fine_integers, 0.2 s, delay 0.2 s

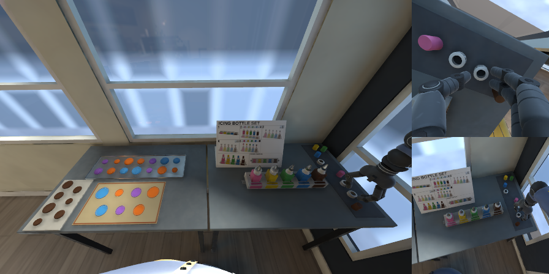R 658 -673 836, -2 0 -100, -83 -56 1, 41, tips 0 -32 176, 15 31 178, -15 31 179. Base. Camera 137 10 1529, 73 17 -66, 23 -97 -1
65807,-67293,83625,27629,-14776,-202,4069,0,-3228,17634,1517,3084,17818,-1517,3097,17867,0,0,0

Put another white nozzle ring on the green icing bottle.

65794,-67281,81611,27626,-14773,-31,4042,0,-3148,17628,1517,3129,17828,-1517,3107,17861,5,2,2
